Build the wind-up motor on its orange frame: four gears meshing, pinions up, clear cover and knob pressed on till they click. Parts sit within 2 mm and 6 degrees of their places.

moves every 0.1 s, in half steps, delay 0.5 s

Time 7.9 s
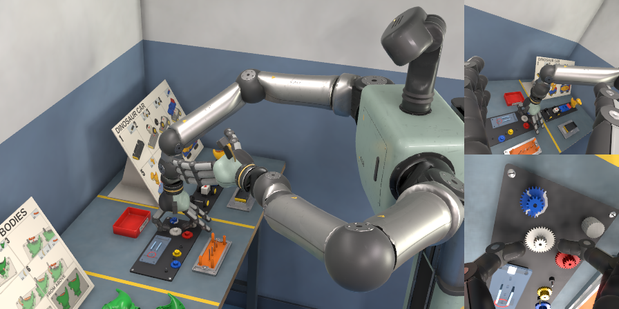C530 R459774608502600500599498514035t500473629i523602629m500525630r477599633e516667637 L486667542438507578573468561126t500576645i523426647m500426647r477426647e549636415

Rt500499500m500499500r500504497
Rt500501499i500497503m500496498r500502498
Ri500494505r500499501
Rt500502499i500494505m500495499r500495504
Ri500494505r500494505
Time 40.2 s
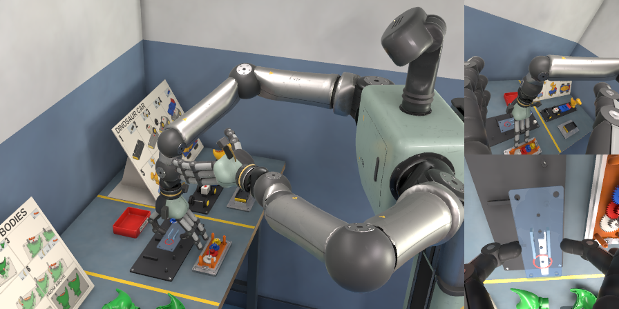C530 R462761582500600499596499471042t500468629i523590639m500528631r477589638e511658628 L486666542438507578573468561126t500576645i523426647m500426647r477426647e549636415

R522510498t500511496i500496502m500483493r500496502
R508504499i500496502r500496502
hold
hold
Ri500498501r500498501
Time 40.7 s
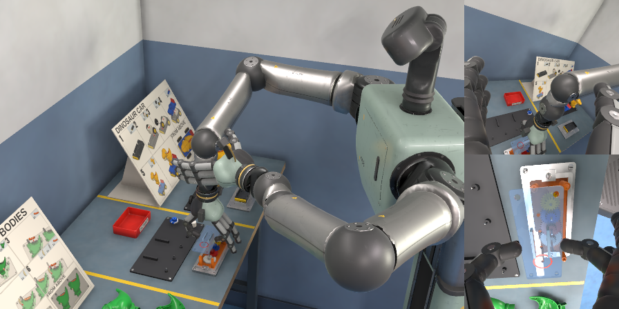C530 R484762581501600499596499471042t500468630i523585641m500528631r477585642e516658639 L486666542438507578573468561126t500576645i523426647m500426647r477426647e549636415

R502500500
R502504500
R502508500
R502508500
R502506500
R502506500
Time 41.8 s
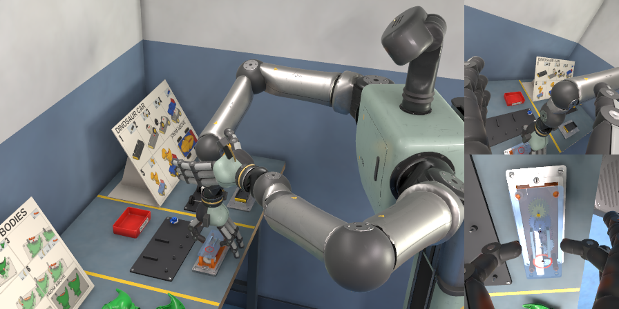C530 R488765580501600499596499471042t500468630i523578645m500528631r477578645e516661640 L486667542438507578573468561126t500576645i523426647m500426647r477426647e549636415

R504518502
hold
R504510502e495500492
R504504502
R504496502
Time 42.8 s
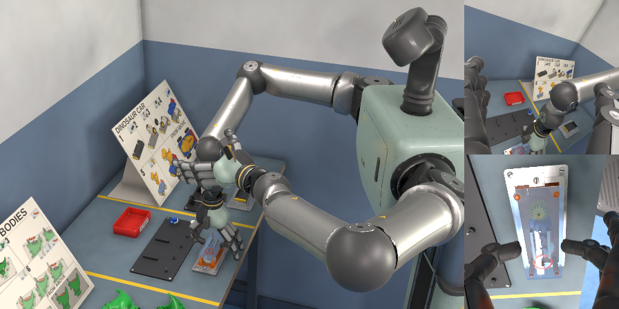C530 R488767580501600499596499471043t500468629i523578645m500529630r477578645e516661639 L485667541438507578573468561126t500576645i523426647m500426647r477426647e549637415

hold
R502492502
R502486502
R502482500
R502484500
hold
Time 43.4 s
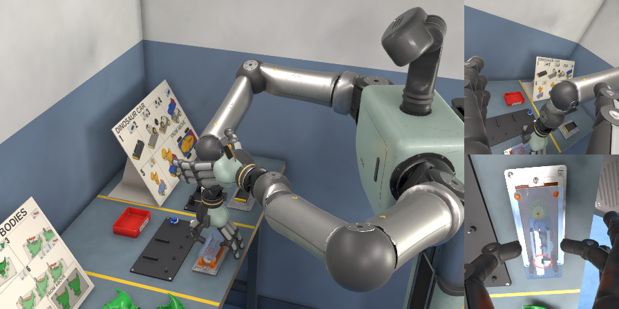C530 R488766580501600499596499471042t500468630i523578645m500528631r477578645e516660639 L486666541438507578573468561126t500576645i523426647m500426647r477426647e549636415

hold
hold
R502502500
R502506500
R504508500
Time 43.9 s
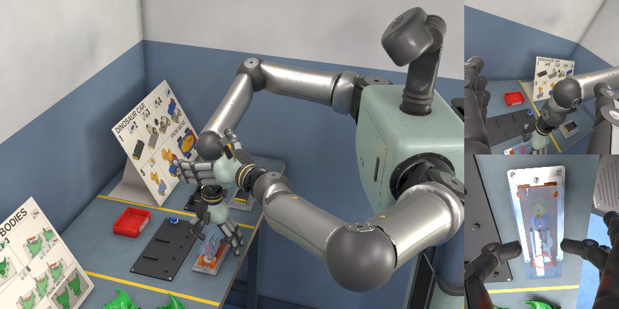C530 R488763580501600499596499471042t500468630i523578645m500528631r477578645e516659640 L486666542438507578573468561126t500576645i523426647m500426647r477426647e549636415

R504508500
R502508500
R502508500
R502506500
R502506502
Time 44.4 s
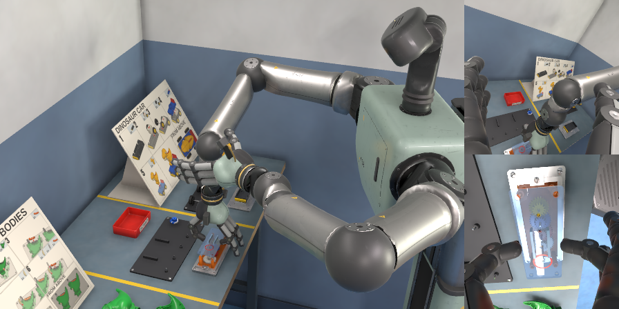C530 R488764580501600499596499471042t500468630i523578645m500528631r477578645e516659640 L486666542438507578573468561126t500576645i523426647m500426647r477426647e549636415

R502508502
R502512500
R502516500
R502524500
R502524500
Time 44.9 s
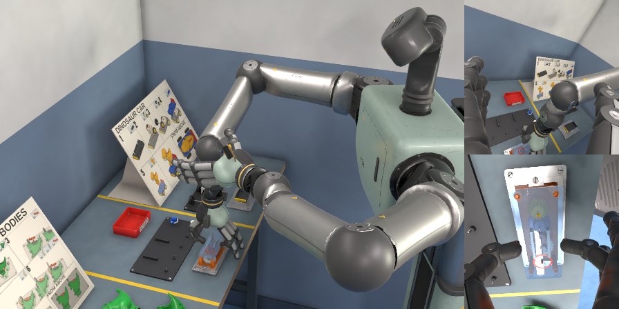C530 R488766580501600499596499471042t500468630i523578645m500528631r477578645e516661639 L486667542438507578573468561126t500576645i523426647m500426647r477426647e549636415

hold
R504512500
R504502500
R504496500
R504492500
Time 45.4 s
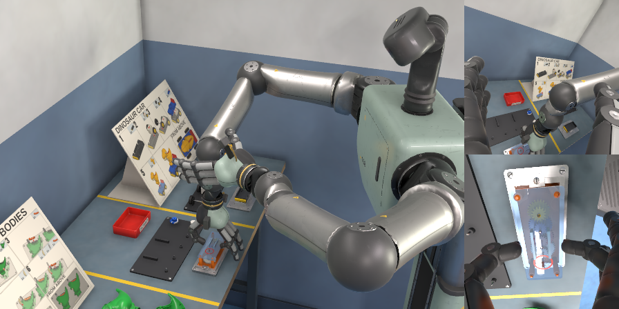C530 R488768580501600499596499471043t500468628i523578645m500529629r477578645e516662639 L486666542438507578573468561126t500576645i523426647m500426647r477426647e549636415

R504492500
hold
hold
R502494500
Rt500509497m500487495
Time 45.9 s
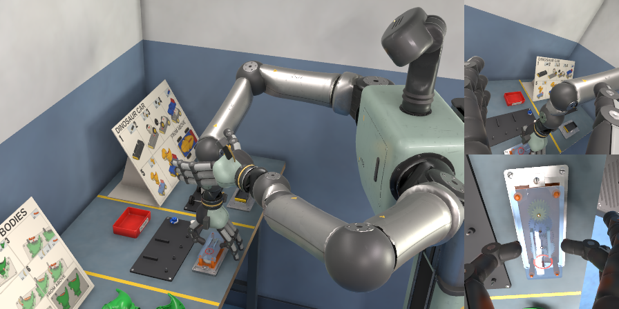C530 R488767580501600499596499471043t500469629i523578645m500529630r477578645e516662639 L485667542438507578573467561126t500576645i523426647m500426647r477426647e549637415

Rt500503499m500496499
Rt500499500m500501500
Rt500499501
Rm500502500
Rt500496504i500507497m500505500r500507497
Rt500497502i500513493m500505502r500514492
Rt500498501i500514492m500504502r500516490
R502496502t500501497i500518487m500499499r500518487
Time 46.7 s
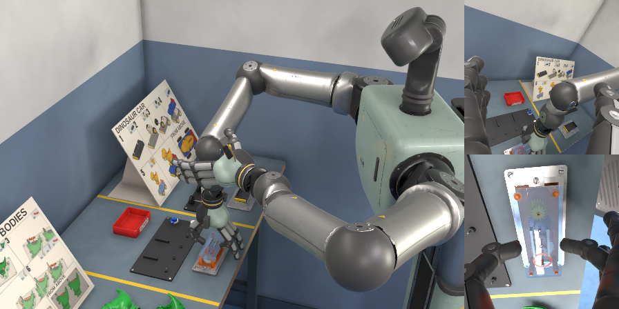C530 R488767580501600499596499471042t500468630i523578645m500528632r477578645e516661639 L486666542438507578573468561126t500576645i523426647m500426647r477426647e549636415

R502484502500504502500t500505496m500494498
R500470504500510502500t500509497i500509493m500491498
R499472506498522502500t500510498m500490499
R495482511494536503500m500494499
R496494517492546503500t500506499m500495499e515502527
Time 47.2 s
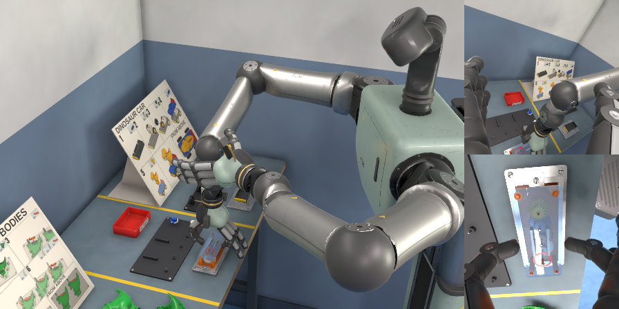C530 R488766580501600499596499471051t500465633i523589639m500533633r477590639e516661639 L486667542438507578573468561126t500576645i523426647m500426647r477426647e549636415

R494498521492552505500t500502499i500499501m500497498r500499501
R492498519492556505500t500498500i500500499m500499500r500501500
R492498521490560503500t500501500i500500499m500499500
R492498521488558501500t500500499i500499500m500497500r500499500
R494500519488558501500t500505498i500498502m500491497r500497503
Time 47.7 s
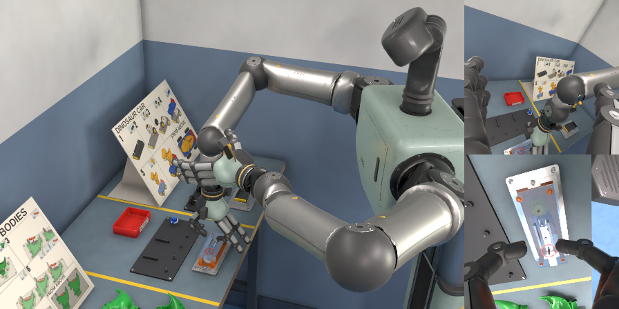C530 R487761582499600497590499456031t500475629i523603629m500523631r477602629e518659643 L486666541438507578573468561126t500576645i523426647m500426647r477426647e549636415

R494500519488558501500t500502500i500501500m500500501r500501499
R492498519488558499500t500503499i500501500m500497499r500502498e523508526
R492498519488558499500t500500501i500501499m500504502r500504497e523502526
R492498519486556499500
R492500519486556497500
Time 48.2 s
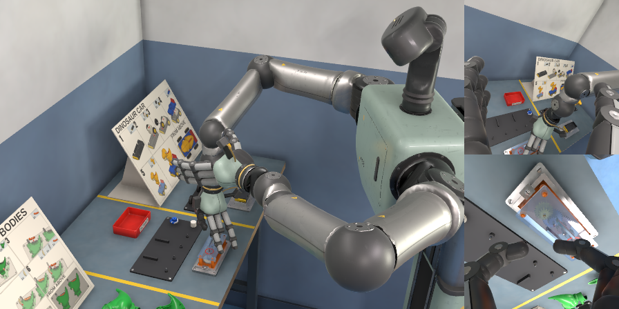C530 R484761587493599490551495414025t500477628i523601629m500519630r477600631e524662652 L486667542438507578573468561126t500576645i523426647m500426647r477426647e549636415

R492498521484558498500
R492498521484558498500
R494500521483558496500
R494500519481556494500
R494500519481556494500
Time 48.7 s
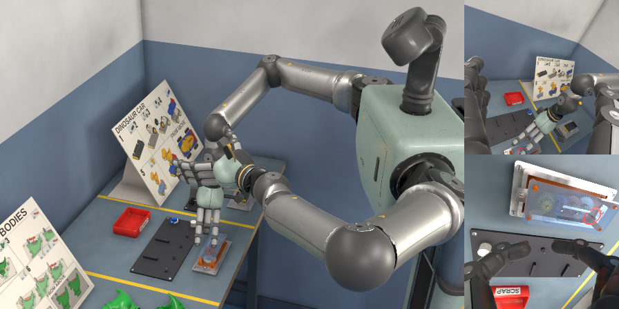C530 R482761592487598484504484401022t500479628i523602630m500519630r477601630e531664659 L486667542438507578573468561126t500576645i523426647m500426647r477426647e549637415

R492498517481554494500e522504516
R492498519481554492500e519500514
R492498519479554492500
R492500519479554490500
R492498519479554490500
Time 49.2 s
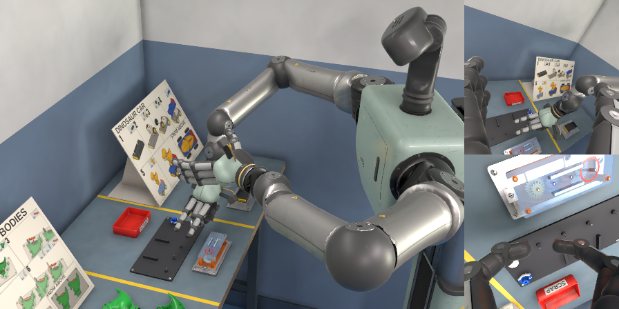C530 R479761598481596477452471417023t500479629i523602629m500520631r477603629e539668666 L486666542438507578573468561126t500576645i523426647m500426647r477426647e549636415

R492498519477554490500
R494498519477554488500
R494500521477554486500
R492498519477552488500
R492500519475552486500
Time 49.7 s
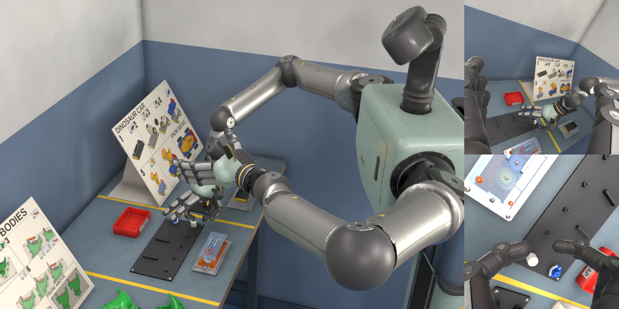C530 R476761603475592470414465463023t500479629i523602629m500520631r477603629e545669671 L486667542438507578573468561126t500576645i523426647m500426647r477426647e549636415

R492498517475552486500
R494500517475550486500e515496509
R494506517477544486500e511502505
R493514515479538488500e508506503
R499528508485524491500e502516498
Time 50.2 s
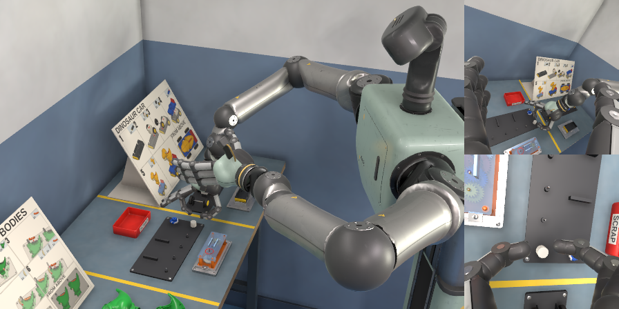C530 R473761609469588464405474517023t500479629i523602629m500520631r477603629e552671674 L486667542438507578573468561126t500576645i523426647m500426647r477426647e549636415

R500536504494512497500e495516494
R502524500498506500500
R500506500
hold
hold
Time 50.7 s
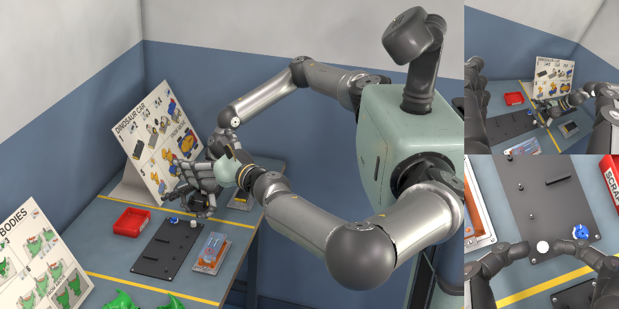C530 R471764613465584459418494557023t500479629i523602629m500520631r477603629e556671676 L486667542438507578573468561126t500576645i523426647m500426647r477426647e549636415

hold
hold
R502498496
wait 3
R502506502
R502514504
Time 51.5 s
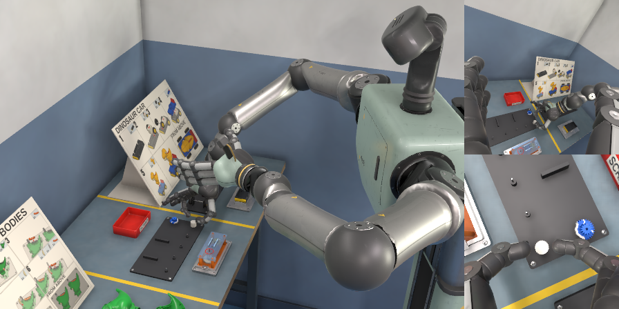C530 R471768614464584459420495560023t500479629i523602629m500520631r477603629e556673676 L486667542438507578573468561126t500576645i523426647m500426647r477426647e549636415

R502518502
R502516500
R502512498
R502506498500500500500t500502500m500498500
Rt500506500m500495500
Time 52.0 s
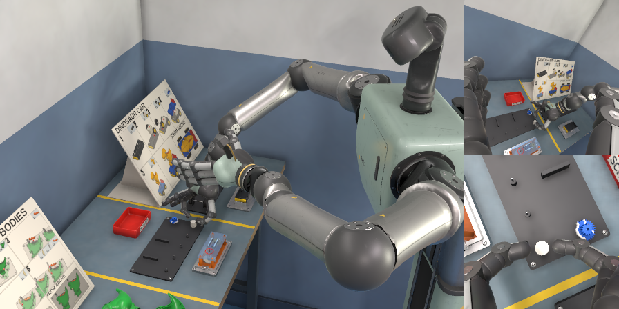C530 R471769614464584459420495560023t500479629i523602629m500520631r477603629e556674676 L486666542438507578573468561126t500576645i523426647m500426647r477426647e549636415

R502498500m500495500
Rm500495500
Rt500500501m500498500
Rt500499499i500499501m500497498r500498502
Rt500500498i500496503m500496497r500494505
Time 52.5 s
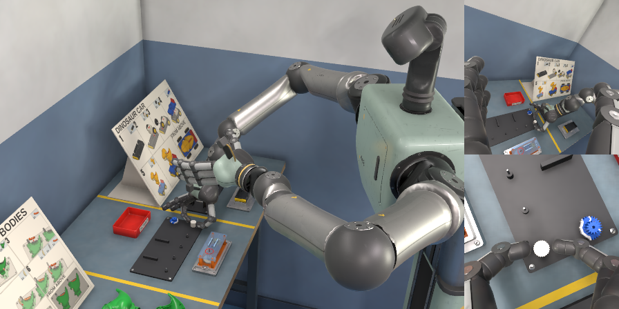C530 R471773614464584459420495560022t500479629i523602629m500519631r477603629e555675675 L486667542438507578573468561126t500576645i523426647m500426647r477426647e549636415

Rt500502498i500495504m500495498
Rt500503499i500494505m500496499r500494505
Rr500494505
Ri500495504r500494505
R502494498t500503499i500494504m500495498r500496503
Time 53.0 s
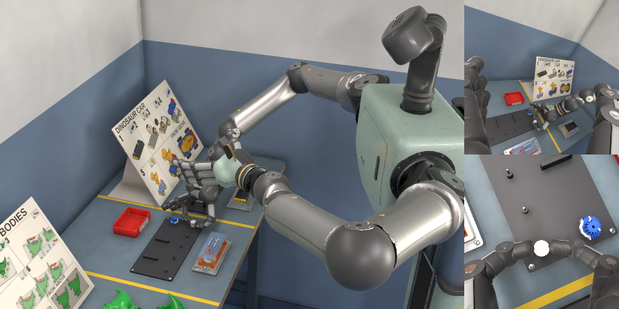C530 R471773614464584459420495560015t500483629i523602629m500515631r477603629e555675675 L486666542438507578573468561126t500576645i523426647m500426647r477426647e549636415

R502474498t500506498i500494504m500491496r500499500
R503454492500498500500t500507496i500493504m500488494r500499500
R511442469502492500500t500507496i500493504r500499500
R521444442502486500500t500508496i500494504
R529462421502482500500i500495503r500502499
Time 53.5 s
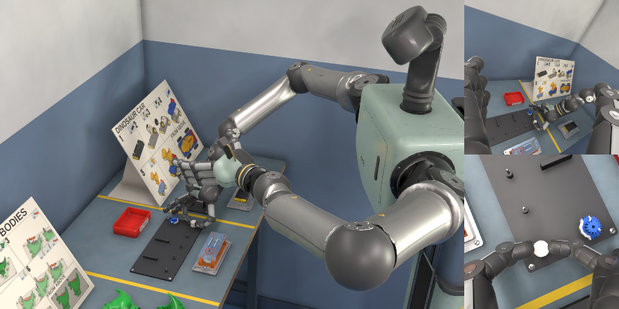C530 R471773614464584459420495560014t500483629i523595635m500514630r477594636e555675675 L486667542438507578573468561126t500576645i523426647m500426647r477426647e549636415

R533484408500478498500i500494503
R533494400500476498500i500494503m500488494r500503498e455508474
R533496400500476500500e453508470
R533496404500476500500e455512468
R532500417500480500500e461516470
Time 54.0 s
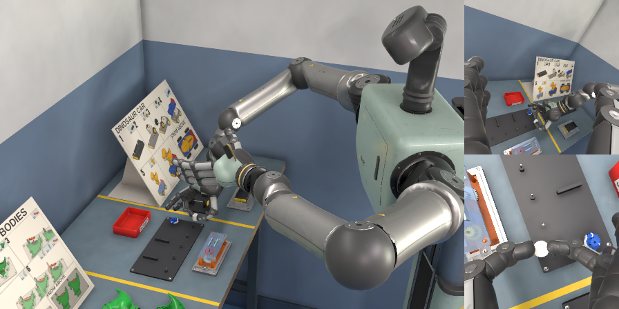C530 R474761605467584457416494555012t500484628i523585641m500513630r477586642e555672676 L486666542438507578573468561126t500576645i523426647m500426647r477426647e549636415

R524502435498484500500e469514475
R516504458498490500500e478508482
R508502481e489504491
R503500494
hold
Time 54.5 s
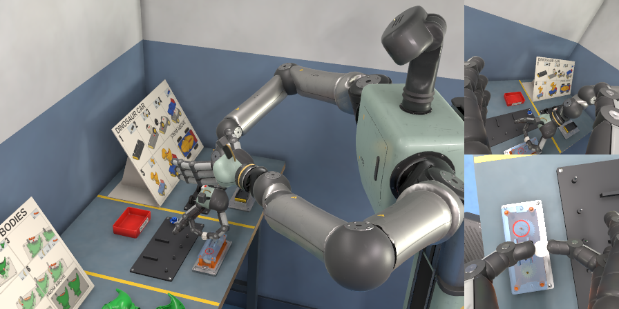C530 R481760582476584452407495537012t500484628i523579644m500513630r477587642e545675670 L485666542438507578573468561126t500576645i523426647m500426647r477426647e549636415

hold
R503502506
R503506508
R503504506
R502502502
R502504500
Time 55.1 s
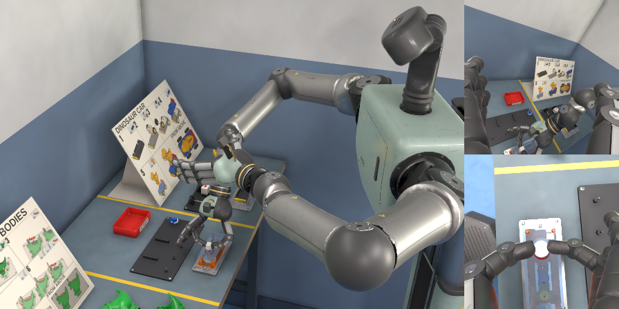C530 R485761572480584449405495530012t500484628i523578645m500513630r477586642e541677666 L486666542438507578573468561126t500576645i523426647m500426647r477426647e549636415

R502508500
R502510500
R502510500500500502500
R502510500
R502510500
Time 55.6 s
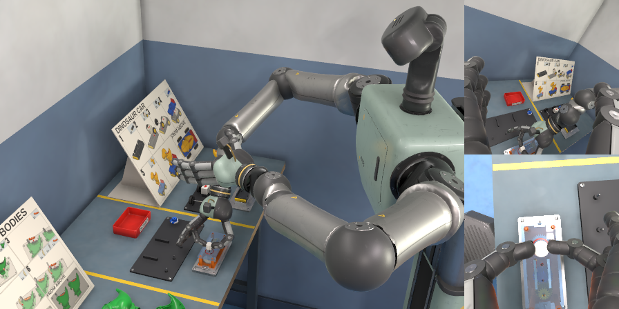C530 R485762573480584449405495530012t500484628i523578645m500513630r477586642e541677666 L486666542438507578573468561126t500576645i523426647m500426647r477426647e549636415

R502512500
R502516500
R502516502
hold
R502506502
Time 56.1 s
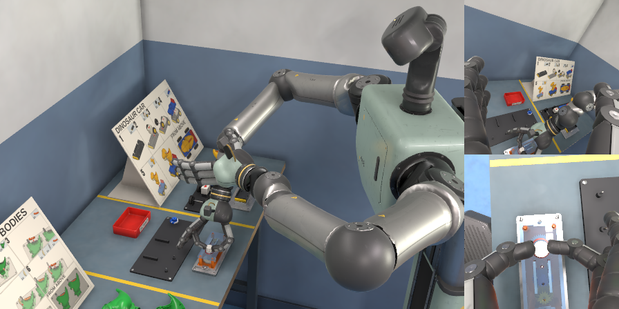C530 R485765573479584449405495530012t500484628i523578645m500513630r477586642e541678666 L486666542438507578573468561126t500576645i523426647m500426647r477426647e549636415

R502498502
R502490502
R502484502
R502486500
hold
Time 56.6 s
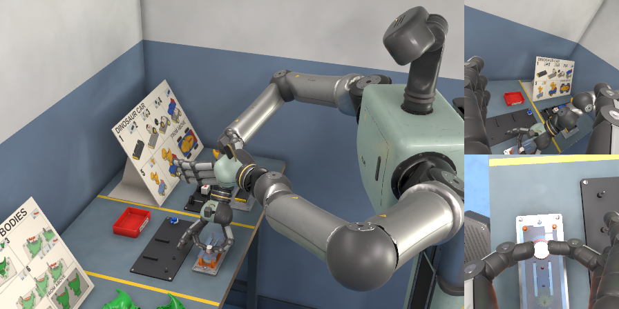C530 R485766573479583449405494530011t500484627i523578645m500513629r477586642e541679666 L486666542438507578573468561126t500576645i523426647m500426647r477426647e549636415

hold
Rt500504498m500494497r500501499
Rt500500499m500499500r500501500
Rt500499500m500500499
Rm500501500r500501499
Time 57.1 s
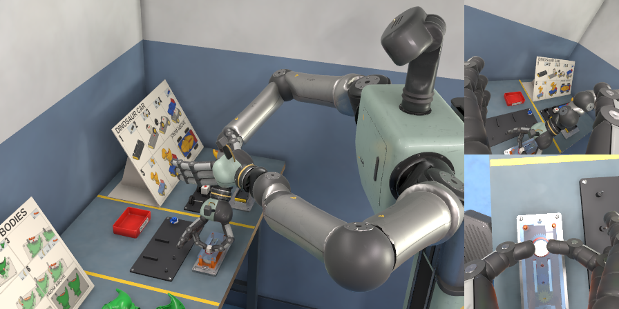C530 R485765573480584450405495530012t500484629i523578645m500513631r477586642e542678666 L485667542438507578573467561126t500576645i523426647m500426647r477426647e549636415

Rt500498500m500502500
Ri500502499m500503500
Rt500494500i500503499m500506500
Rt500495500i500512493r500509494
Rt500497500i500514492r500513491
Ri500513492
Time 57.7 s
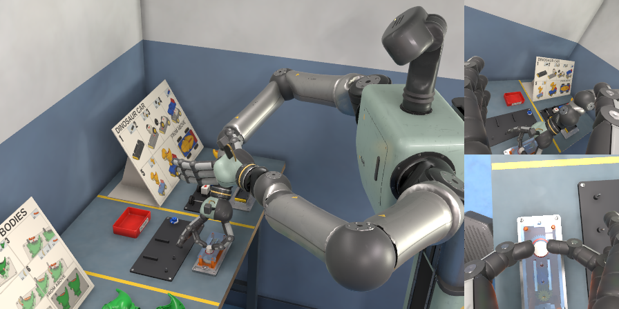C530 R485763573479583449405494530013t500483629i523578645m500513631r477586642e542678666 L486666542438507578573468561126t500576645i523426647m500426647r477426647e549636415

Ri500511492r500508493
Ri500509493r500505495
R502484500t500498500i500507494m500503499
R502460500t500497500m500504499
R502432502r500507494
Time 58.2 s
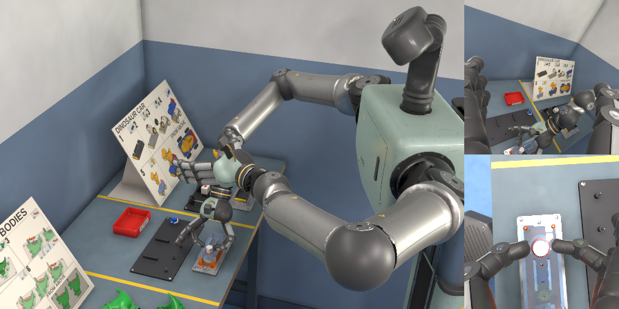C530 R485764573479584449405495530024t500478629i523588640m500519631r477593637e542678666 L486667542438507578573468561126t500576645i523426647m500426647r477426647e549636415

R502408504i500501499e501458510
R505406512r500504496
R510428519i500501500
R510454519
R505480510
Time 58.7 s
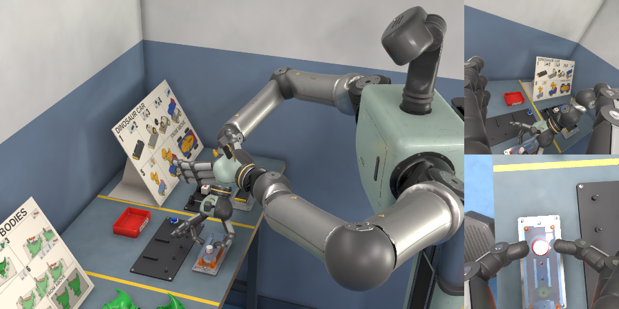C530 R485760573479584449405495530027t500477629i523601630m500522631r477598633e542676667 L485667542438507578573468561126t500576645i523426647m500426647r477426647e549636415

hold
R502498498
hold
hold
hold
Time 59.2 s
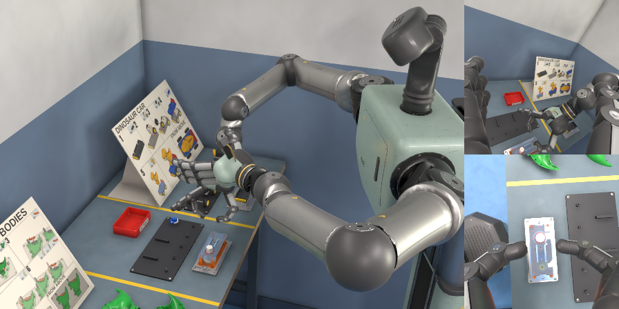C530 R486740577479584449405494530031t500475629i523603629m500524630r477602629e546668671 L486666542438507578573468561126t500576645i523426647m500426647r477426647e549636415

hold
hold
hold
hold
hold
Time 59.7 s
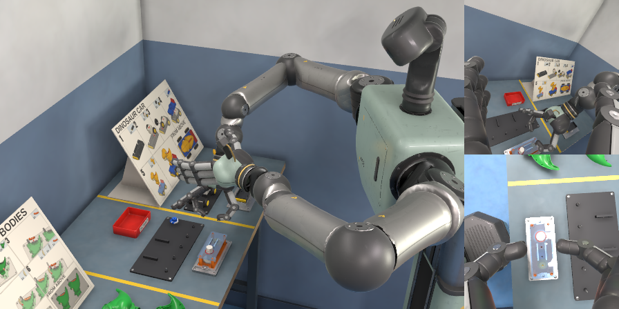C530 R487740577480584449405495530031t500475629i523603629m500524630r477602629e546667671 L486667542438507578573468561126t500576645i523426647m500426647r477426647e549636415

hold
hold
hold
hold
hold
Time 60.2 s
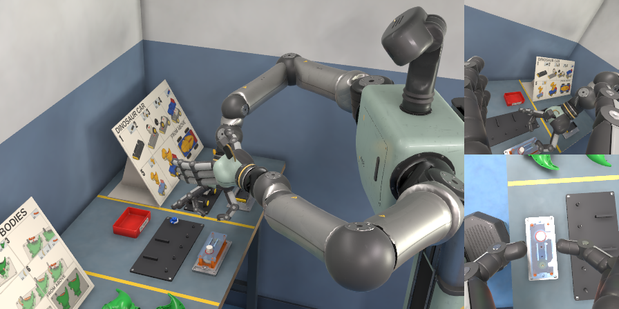C530 R487740577480584449405495530031t500475629i523603629m500524630r477602629e546667671 L486667542438507578573468561126t500576645i523426647m500426647r477426647e549636415

done
